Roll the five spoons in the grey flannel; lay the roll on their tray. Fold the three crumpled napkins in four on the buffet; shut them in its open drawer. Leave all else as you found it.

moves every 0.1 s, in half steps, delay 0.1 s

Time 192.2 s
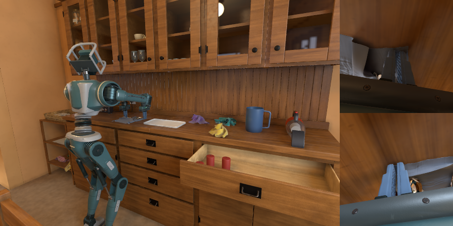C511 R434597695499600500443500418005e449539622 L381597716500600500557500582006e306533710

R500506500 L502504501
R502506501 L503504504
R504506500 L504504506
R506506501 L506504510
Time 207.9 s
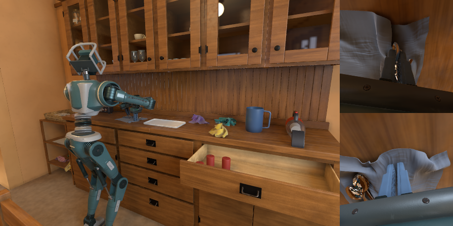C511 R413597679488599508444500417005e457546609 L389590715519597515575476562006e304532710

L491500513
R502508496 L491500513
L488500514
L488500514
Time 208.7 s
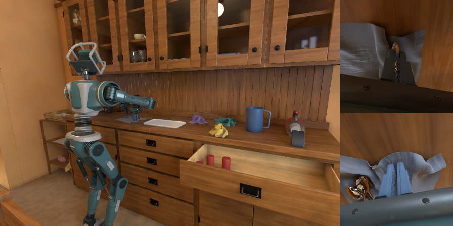C511 R413597679488599508444500417005e457546609 L386590719519597515575476562006e301531710

L489500512
L491500509
L494500508
L493500510
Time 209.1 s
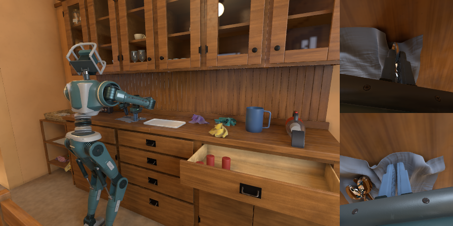C511 R413597679488599508444500417005e457546609 L384590721519597515574476562006e299531710

L492500512
L492500512
L492500512
L492500512
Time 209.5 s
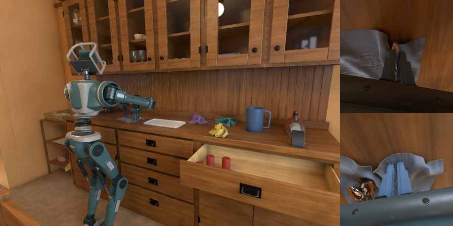C511 R413597679488599508444500417005e457546609 L383590722519597515575476562006e298531710

hold
R504508497 L497500505
hold
hold
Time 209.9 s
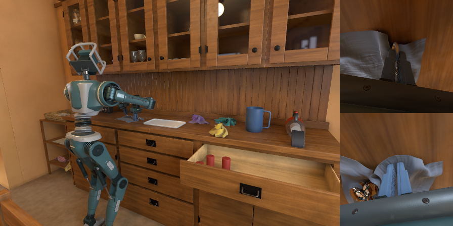C511 R413597679488599509444500417005e457546609 L382590723519597515575476562006e297531710

hold
hold
hold
hold
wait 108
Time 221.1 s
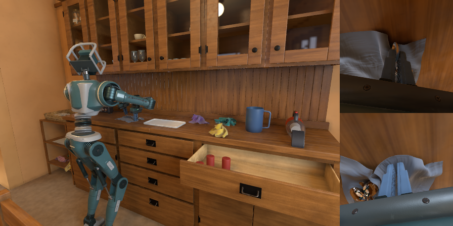C511 R413597679488599509444500417005e457546609 L382590723519597515575476562006e297531710

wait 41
L498500504494498508500
L497500505487498516500
L497500505483500521500
L497500505481500524500
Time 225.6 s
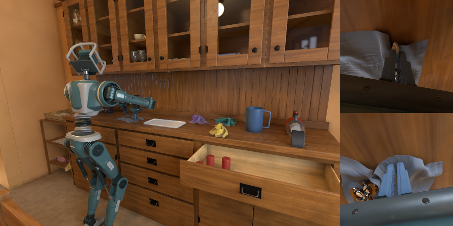C511 R413597679488599509444500417005e457546609 L382591723513599510575483563006e300531710

L497500505479498528500
L496498504478498529500
L496498504477500529500
L496500504477500529500
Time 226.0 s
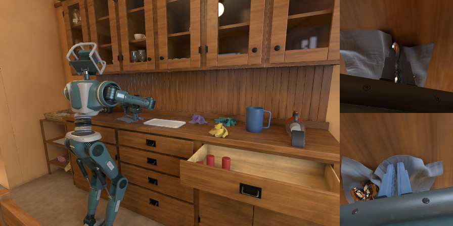C511 R413597679488599509444500417005e457546609 L381591724495600494576508564006e311530709

L499500502478500527500
L499500502480500526500
L497500501482500522500
L497500501485500517500
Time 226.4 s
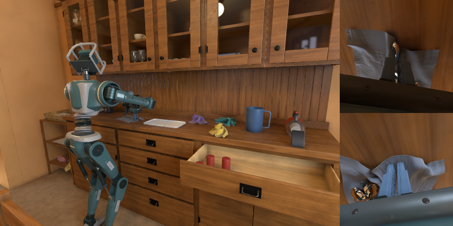C511 R413597679488599509444500417005e457546609 L381590724475594478572534561006e326531706

L499500502493500510500
L499500502498500504500
hold
R502506496
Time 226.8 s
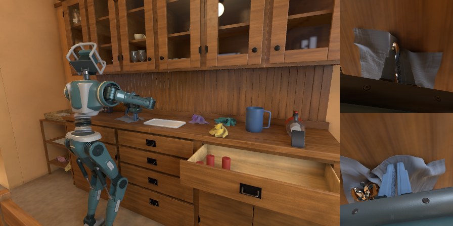C511 R413597679488599509444500417005e457546609 L380590724467590471569544558006e334531703

hold
R502508496
L501500503505502494500
L501500503511502488500e461488519
R502506496 L498498504516500481500
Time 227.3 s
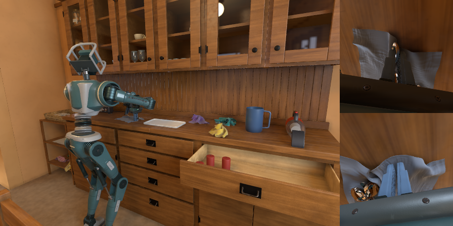C511 R413597679488599509444500417005e457546609 L380590724469591474570540558006e333531703

L497500505520500479500
L497500505522500473500
L497500505523500471500
R502508496 L496500507524500470500
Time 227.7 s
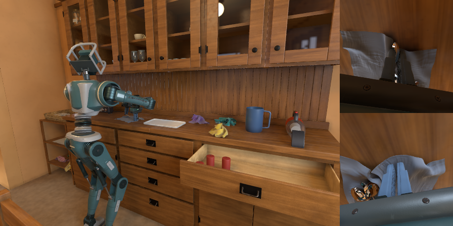C511 R413597679488599508444500417005e457546609 L380590725485598488576519562006e319529708

L499500506524500470500
L498498504523500471500
L498498504523498471500
L497500505523498471500
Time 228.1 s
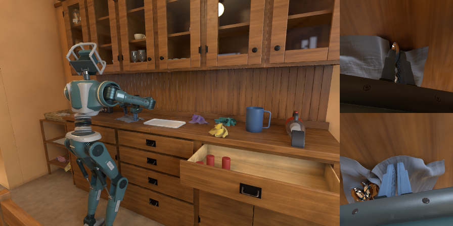C511 R413597679488599508444500417005e457546609 L380590726507600506577491563006e304530710

R502506496 L497500505524500470500
L497500505524500470500
L498498504523500471500
L498500504522500473500e454504490
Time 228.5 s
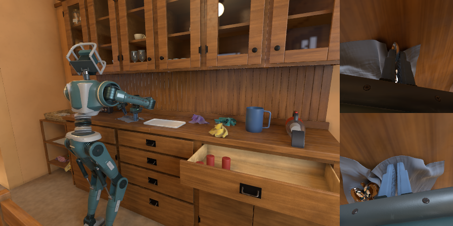C511 R413597679488599508444500417005e457546609 L379590727528593523572464560006e290532709

L497500505522500475500
L498500504517500479500
R502508496 L498500504513500484500
hold
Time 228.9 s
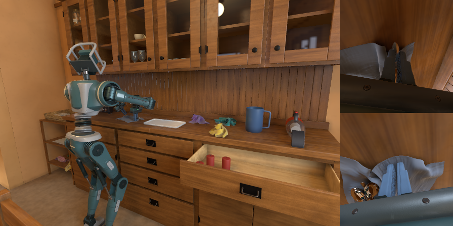C511 R413597679488599508444500417005e457546609 L379590727544583535564444553006e281533707

L499498502504498497500
L501498503
hold
hold
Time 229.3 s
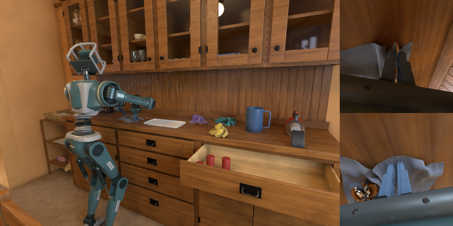C511 R413597679488599509444500417005e457546609 L379590728546581537562441551006e279534706

hold
hold
hold
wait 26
L502500501497500505500
